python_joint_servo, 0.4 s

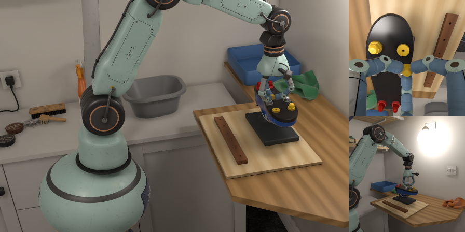R joints -12 19 93 -2 62 -151, 488 98 1075, 0 0 -100, -96 28 0, 13, tips 0 -14 132, 13 7 131, -12 7 132. Torso joints 291. Base. Camera 184 -1139 1690, 0 89 -46, 100 -4 -7
arm.servo_j([-0.202, 0.331, 1.620, -0.030, 1.075, -2.642])
arm.gripper.move(0.013)
arm.move_thumb(0.000, -0.014, 0.132)
arm.move_index(0.013, 0.007, 0.131)
arm.move_middle(-0.012, 0.007, 0.132)
torso.move(0.291)
base.move(0.000, 0.000, 0.000)

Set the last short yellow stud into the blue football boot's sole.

arm.servo_j([-0.175, 0.350, 1.605, -0.026, 1.063, -2.807])
arm.gripper.move(0.000)
arm.move_thumb(0.000, -0.012, 0.130)
arm.move_index(0.010, 0.005, 0.129)
arm.move_middle(-0.009, 0.004, 0.130)
